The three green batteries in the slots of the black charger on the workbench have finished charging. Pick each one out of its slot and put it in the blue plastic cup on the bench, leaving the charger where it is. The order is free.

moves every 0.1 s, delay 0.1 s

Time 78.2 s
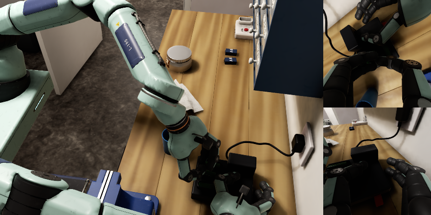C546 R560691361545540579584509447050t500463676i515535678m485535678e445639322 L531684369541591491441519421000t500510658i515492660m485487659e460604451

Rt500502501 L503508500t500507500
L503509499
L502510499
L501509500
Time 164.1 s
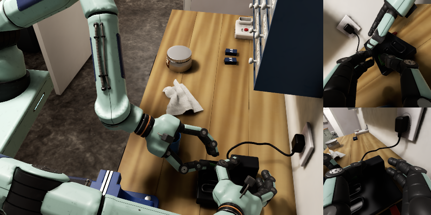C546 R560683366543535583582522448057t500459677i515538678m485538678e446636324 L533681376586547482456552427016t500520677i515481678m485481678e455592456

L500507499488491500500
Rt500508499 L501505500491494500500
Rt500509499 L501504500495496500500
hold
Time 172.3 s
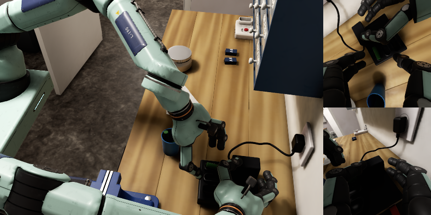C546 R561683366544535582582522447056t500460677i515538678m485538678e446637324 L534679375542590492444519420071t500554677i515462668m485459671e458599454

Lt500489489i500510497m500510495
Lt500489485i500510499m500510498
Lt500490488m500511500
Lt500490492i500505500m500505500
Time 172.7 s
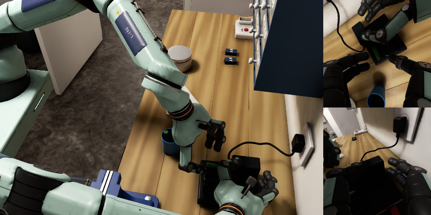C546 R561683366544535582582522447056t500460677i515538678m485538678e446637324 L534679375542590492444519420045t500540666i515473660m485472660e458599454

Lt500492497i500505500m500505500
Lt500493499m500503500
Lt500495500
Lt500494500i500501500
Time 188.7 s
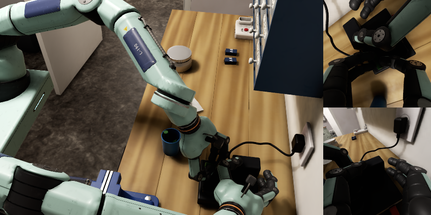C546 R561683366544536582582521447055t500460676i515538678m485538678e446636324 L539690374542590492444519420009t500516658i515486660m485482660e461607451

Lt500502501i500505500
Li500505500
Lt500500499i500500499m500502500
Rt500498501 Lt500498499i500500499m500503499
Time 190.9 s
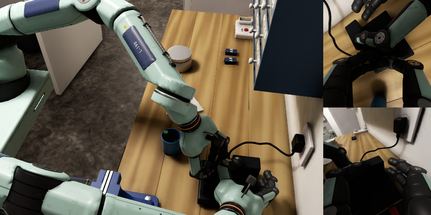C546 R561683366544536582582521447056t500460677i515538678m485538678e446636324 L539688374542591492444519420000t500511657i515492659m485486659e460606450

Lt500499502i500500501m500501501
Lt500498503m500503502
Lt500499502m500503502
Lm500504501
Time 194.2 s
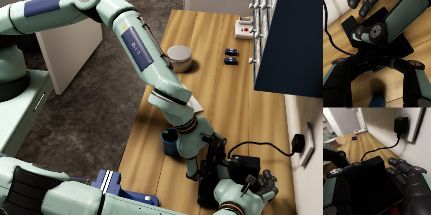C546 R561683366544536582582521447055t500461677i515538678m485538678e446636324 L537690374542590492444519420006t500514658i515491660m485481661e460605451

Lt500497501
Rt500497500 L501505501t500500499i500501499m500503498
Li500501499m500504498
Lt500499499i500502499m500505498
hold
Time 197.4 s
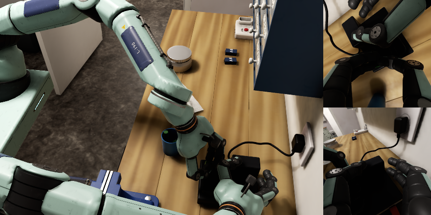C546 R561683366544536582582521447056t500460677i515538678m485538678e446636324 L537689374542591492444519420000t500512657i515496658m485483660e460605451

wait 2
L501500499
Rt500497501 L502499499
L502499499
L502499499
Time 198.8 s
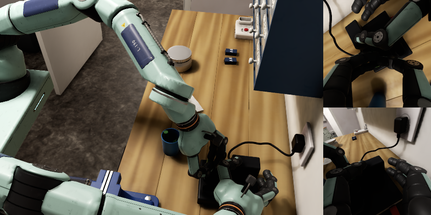C546 R561683366544536582582521447056t500460677i515538678m485538678e446636324 L538687374542591492444519420000t500511658i515496658m485483660e460604451

hold
L497494502
Rt500497500 L493487505499499501500
L491484507496495504500
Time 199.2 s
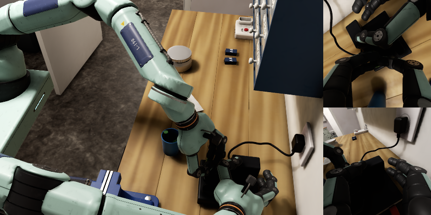C546 R561683366544536582582521447056t500460677i515538678m485538678e446636324 L537685374542591492444519419000t500511658i515496658m485483660e460603451

L491488509492491507500
L492490510490488509500i500501500
L491491510489488509500
L490492510490488510500m500504499e503499524
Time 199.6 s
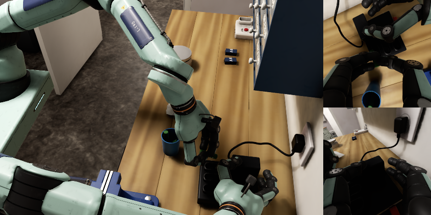C546 R561683366544536582582521447056t500460676i515538678m485538678e446636324 L532680378534593487455504411000t500511658i515497659m485483660e459599458

L491493510490488510500
R499513501 L491493510491488510500
R498513502t500498501 L490493511491488510500
R497512503 L490494511491488511500
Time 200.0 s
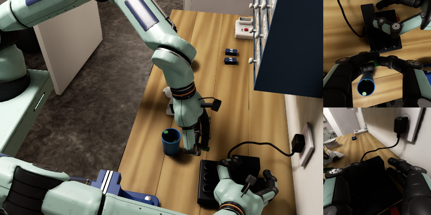C546 R561683366544536582582521447056t500460676i515538678m485538678e446636324 L528676382525594478472486405000t500511658i515497659m485483661e460598468

R497512504 L491494511491488511500t500496497i500502499
R497512504 L491495511492488512500t500496498i500501500
R497512504 L490495511493489512500
Rt500496501 L490495511493489512500
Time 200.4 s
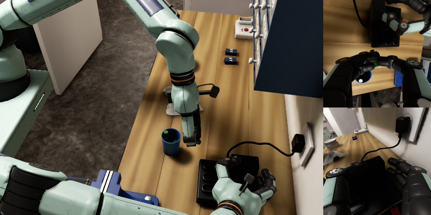C546 R560683367544536582582521447055t500461676i515538678m485538678e445634323 L523674386516594471490472404000t500511658i515497659m485483661e460597477

R498511503 L490496512493488512500m500505498
R497511504 L490496512493488512500e500505521
R497511504t500495501 L490497512494488512500e500506520
R498511504 L490497512494489513500
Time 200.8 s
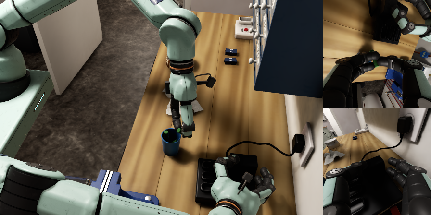C546 R559683368544536582582521447055t500461676i515538678m485538678e445632322 L518671391505592462515462409000t500511658i515497659m485483661e459598485

R498510504t500495502 L490497512494489513500
L490498512495489514500
L490499512495489514500
L490500511495489514500
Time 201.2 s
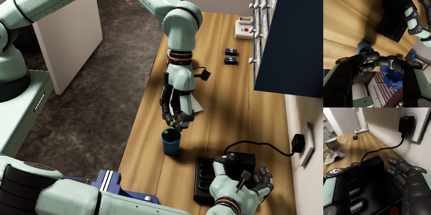C546 R559683369544536582582521447057t500459677i515538678m485538678e444631322 L513670396494589454538460417000t500511658i515497659m485483661e459600493

Rt500498500 L490502511496490513500
L493504509497492511500
L497505506498494508500
Rt500498500 L499504502
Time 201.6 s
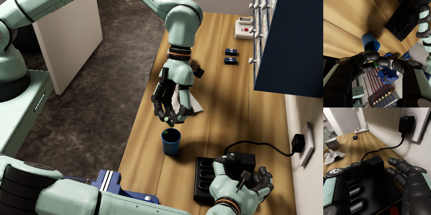C546 R559683369544536582582521447057t500459677i515538678m485538678e444631322 L509671400486584448555463425000t500511658i515497659m485483661e458602500

Rt500499500
L500501500500500501500
hold
hold
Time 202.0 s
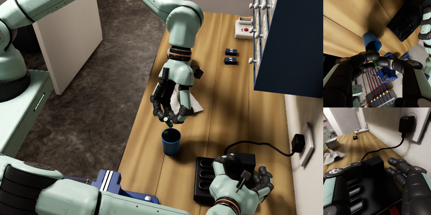C546 R559683369544536582582521447057t500459676i515538678m485538678e444631322 L508671400485584447558464427000t500511658i515497659m485483661e458603501

R500508501t500500501 L504503498
R500505501 L506506495
R500502501 L507509495
R500499501 L506510496e505509496
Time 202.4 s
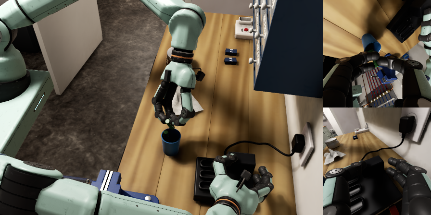C546 R559683369544537582582520447057t500459677i515538678m485538678e444630322 L510673399485584447558464426000t500511658i515497659m485483661e459604499

R500493501 L504511497e504510499
R500487501 L502512498
R499485498t500500499 L501510500
R495486494t500501499 L500506500t500497499m500503499
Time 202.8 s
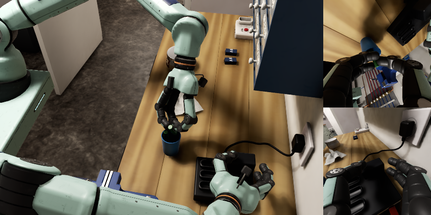C546 R559679369544538581583519447057t500459677i515538678m485538678e444627322 L512678398485584447558464427000t500511658i515497659m485483661e461608498

R490490487 L499503500t500499500m500501500
R486491481 Lt500501500i500499500m500499500
R484494478
R484496479 Lt500501500i500498500m500499500
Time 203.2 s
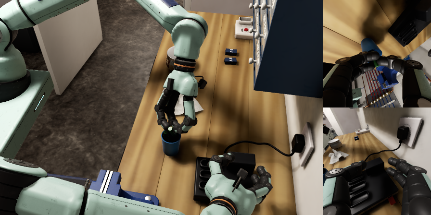C546 R555676364544538581582519446056t500460676i515538678m485538678e440621317 L511679398485584447558464427000t500511659i515497659m485483661e461608498

R487499483 Lt500502500m500498500
R491500488 Lt500504500i500494501m500497500
R495500494 Lt500507500i500488501m500494499
Lt500510500i500484501m500492499
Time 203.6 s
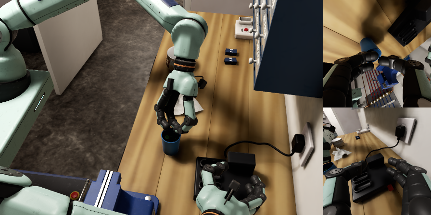C546 R549674356544538581582519446056t500460676i515538678m485538678e436617311 L511679398485584447558464427005t500514658i515493660m485481661e461608498

Lt500511501i500485500m500490499
Lm500494500
Lt500504500m500498500
Lm500501500
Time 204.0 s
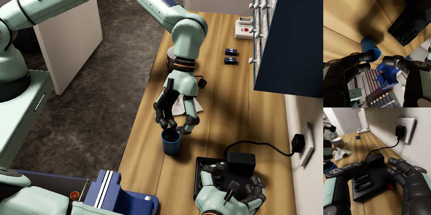C546 R549674356544538581583519447056t500460676i515538678m485538678e436617311 L511679398485584447558464427029t500526659i515477660m485472660e461608498

Lm500502500
L499500499m500503500
Lm500503500
hold
hold
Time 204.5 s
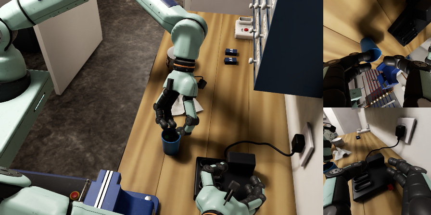C546 R549674356544538581583519447056t500460676i515538678m485538678e436617311 L511679398485584447558464427028t500526659i515476660m485475660e461608498

R496498496 L500496500503500497500t500504500i500496500m500496500
R492496491 L499492499506500493500t500507500i500492500m500493500
R486493485 L497487498510500489500t500510501i500489501m500490501
R484492482 L497486498512500488500
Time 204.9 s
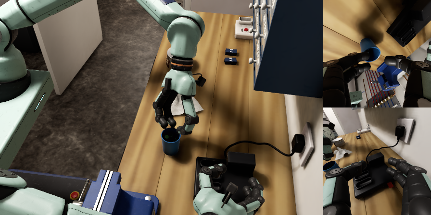C546 R547673354544538581582519447056t500460676i515538678m485538678e435616310 L511677398490587452555465424037t500531659i515471660m485471660e460605497

R487493485 L497484497513500487500i500495501
R491495490 L496485496513500486500i500498501
R495497496 L494486495513500486500e485469479
L493487494514500487500e486473476
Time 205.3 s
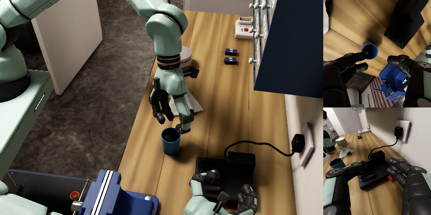C546 R542671348544538581582519447056t500460676i515538678m485538678e430612305 L510671397506594467550469419049t500537660i515465661m485465661e454590490

L492488492514500487500e485475473
L492489492513500487500
L493491493511500489500
L495494495508500493500
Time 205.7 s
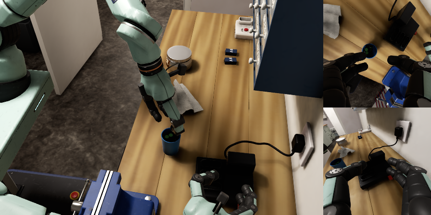C546 R542671348544538581583519447056t500460676i515538678m485538678e430611305 L507666394526596488544477413050t500537660i515464661m485465661e448579479

L498498498
L499500500501499499500
hold
hold
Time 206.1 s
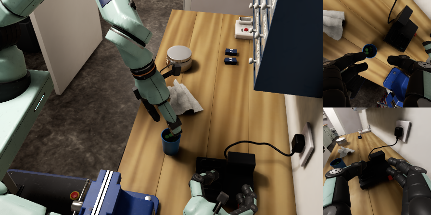C546 R542671348544538581583519447056t500460676i515538678m485538678e430611305 L507665393530595493543479412050t500537660i515464661m485465661e446576474

hold
hold
L500500500
hold
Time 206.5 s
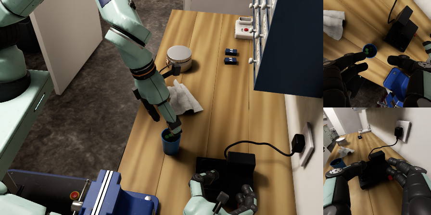C546 R542671348544538581583519447056t500460676i515538678m485538678e430611305 L507665393530595493543480412050t500537660i515464661m485465661e445576474

hold
hold
hold
hold
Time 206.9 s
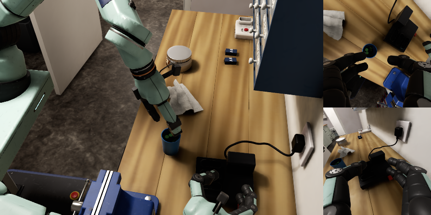C546 R542671348544538581583519447056t500460676i515538678m485538678e430611305 L507665393530595493543480412050t500537660i515464661m485465661e446576474

done
